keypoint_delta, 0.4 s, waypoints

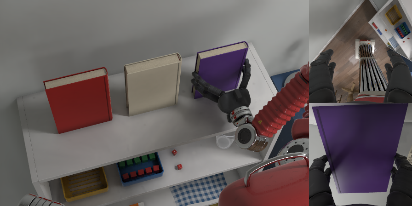R 213 1183 871, -30 -1 95, -95 -1 -30, 126, tips 17 -81 141, 18 81 142, -18 81 142, -18 -81 141. L -187 1062 288, 0 100 0, 47 0 88, 126, tips 18 74 147, 18 -74 147, -18 -74 147, -18 74 147. Camera 1292, 1 84 54, 100 -1 0

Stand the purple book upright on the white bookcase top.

R500504500500503500500504500t500498498i500501498m500501498r500499498 L500500501
